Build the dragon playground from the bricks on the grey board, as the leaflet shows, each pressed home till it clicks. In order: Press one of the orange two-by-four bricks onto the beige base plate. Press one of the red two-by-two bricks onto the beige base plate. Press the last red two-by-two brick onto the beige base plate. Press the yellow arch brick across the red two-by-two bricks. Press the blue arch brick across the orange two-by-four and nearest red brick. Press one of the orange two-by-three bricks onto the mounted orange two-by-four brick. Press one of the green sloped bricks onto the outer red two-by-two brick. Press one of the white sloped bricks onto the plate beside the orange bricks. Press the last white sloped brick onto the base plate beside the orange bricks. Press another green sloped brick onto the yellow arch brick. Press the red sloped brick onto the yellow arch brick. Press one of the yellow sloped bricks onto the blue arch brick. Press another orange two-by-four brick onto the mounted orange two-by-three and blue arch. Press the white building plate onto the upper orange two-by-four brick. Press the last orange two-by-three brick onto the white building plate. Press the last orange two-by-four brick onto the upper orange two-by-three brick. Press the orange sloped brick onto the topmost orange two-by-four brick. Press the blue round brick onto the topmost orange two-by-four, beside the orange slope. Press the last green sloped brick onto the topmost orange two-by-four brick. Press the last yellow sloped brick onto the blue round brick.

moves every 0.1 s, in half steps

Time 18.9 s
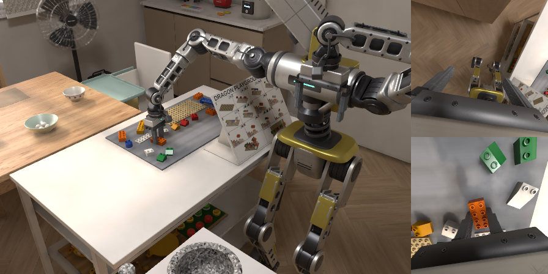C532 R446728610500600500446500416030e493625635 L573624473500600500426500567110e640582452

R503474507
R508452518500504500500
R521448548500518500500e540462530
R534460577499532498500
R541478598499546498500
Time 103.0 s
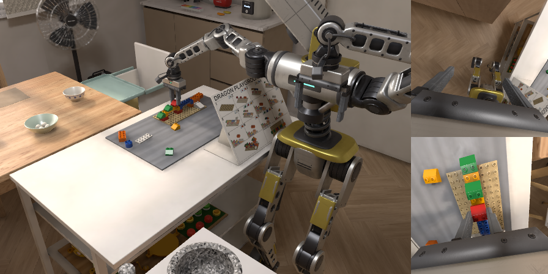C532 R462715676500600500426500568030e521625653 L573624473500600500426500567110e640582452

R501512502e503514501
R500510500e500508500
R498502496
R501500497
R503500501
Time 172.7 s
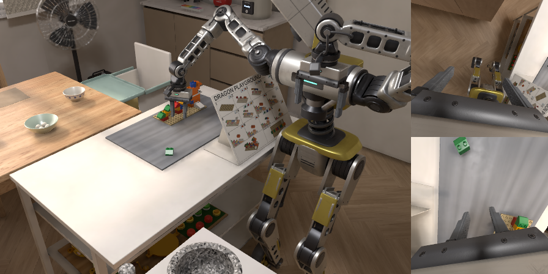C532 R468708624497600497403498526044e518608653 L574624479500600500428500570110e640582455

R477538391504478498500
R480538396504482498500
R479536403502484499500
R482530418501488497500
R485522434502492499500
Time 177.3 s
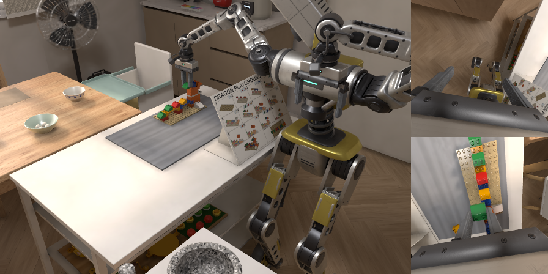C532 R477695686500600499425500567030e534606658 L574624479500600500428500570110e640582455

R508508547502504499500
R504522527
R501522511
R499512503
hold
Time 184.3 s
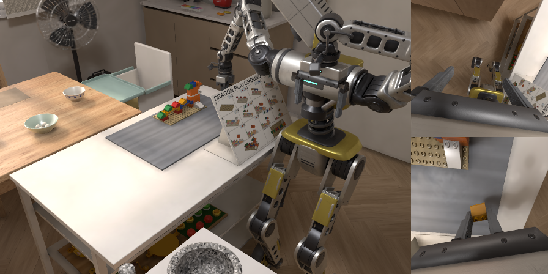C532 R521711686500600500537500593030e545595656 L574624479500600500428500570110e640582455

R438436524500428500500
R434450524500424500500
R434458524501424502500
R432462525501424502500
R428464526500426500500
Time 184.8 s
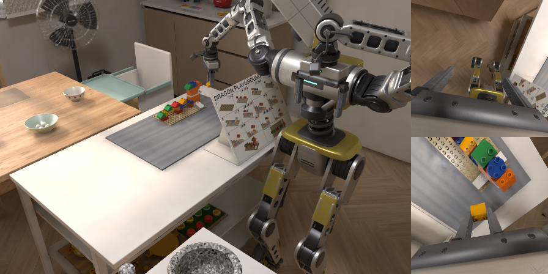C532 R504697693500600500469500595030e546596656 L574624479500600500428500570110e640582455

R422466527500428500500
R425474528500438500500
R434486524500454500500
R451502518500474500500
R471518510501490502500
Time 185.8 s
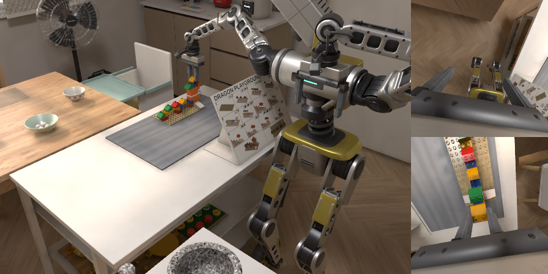C532 R484694700500600500427500568030e535608659 L574624479500600500428500570110e640582455

R500512500
R500510500
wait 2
R497502499
R499502498
R500502496
R501502497
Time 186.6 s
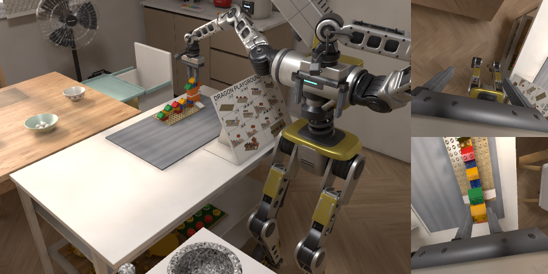C532 R484696700500600500427500568030e534608659 L574624479500600500428500570110e640582455

R498504501
R499512503
R498520501
R500524500
R500522500
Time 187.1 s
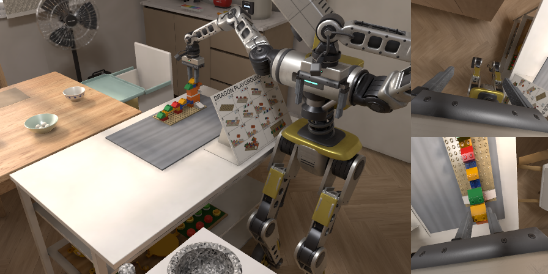C532 R484697699499600500427499568030e534609659 L574624479500600501428500570110e640582455

R500512500
R500502500
R500500500
hold
hold
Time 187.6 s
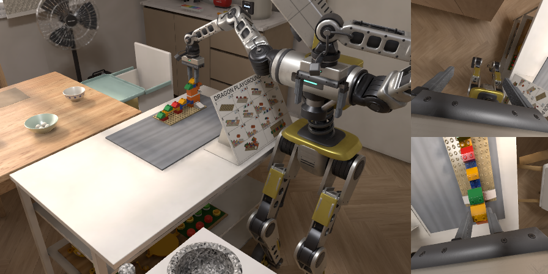C532 R484697699500600500427500568030e534609659 L574624479500600500428500570110e640582455

R500500500500500500514
hold
hold
hold
R499486498
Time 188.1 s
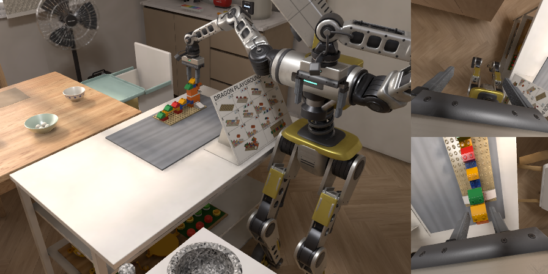C532 R484696699500600500427500568044e534609659 L573624479500600500428500570110e640582455

R496462496
R487444478500504500500
R475440450500512500500
R462444427500522500500
R455454413499528498500e487452473
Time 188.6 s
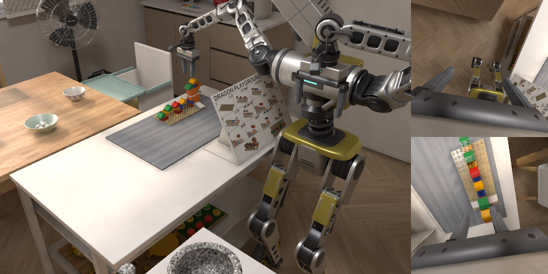C532 R477682687500600500435500576044e534598655 L574624479500600500428500570110e640582455

R449464407499532498500
R449470405500536500500
R450472404498536501500
R451472406498532501500
R457474417498528501500
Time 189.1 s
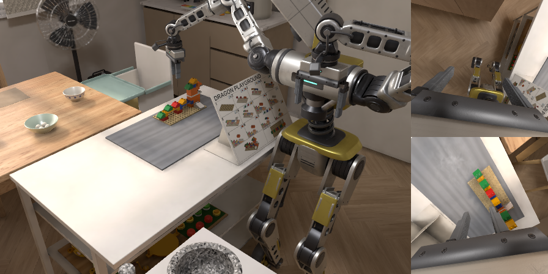C532 R464674662500600500461500592044e527587646 L574624479500600500428500570110e640582455

R465480433500520500500
R473484449500514500500
R479488461498508501500
R486492476498506501500
R495498489
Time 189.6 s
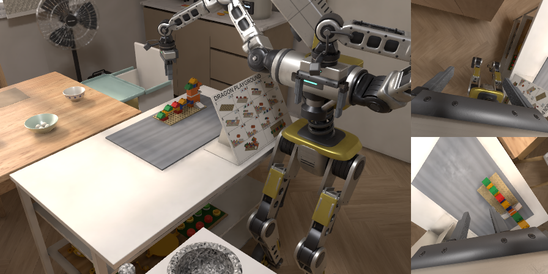C532 R458670650500600500471500596044e523584641 L574624479500600500428500570110e640582455

R499500498500500500500
hold
hold
hold
hold
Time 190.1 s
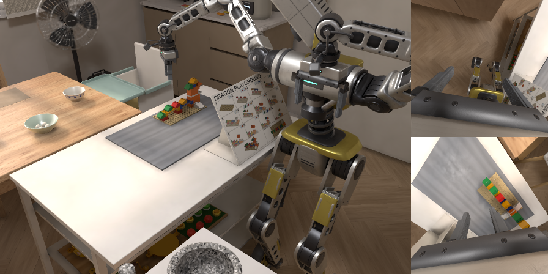C532 R458670650500600500471500596044e523584641 L574624479500600500428500570110e640582455

hold
hold
hold
hold
hold
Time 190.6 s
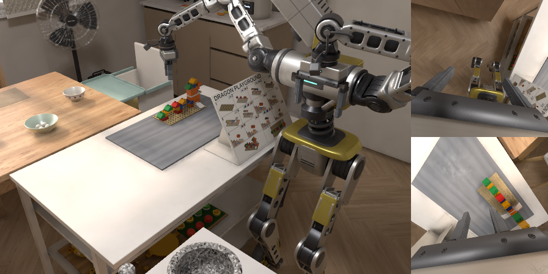C532 R458670651500600500471500596044e523584641 L574624479500600500428500570110e640582455

done
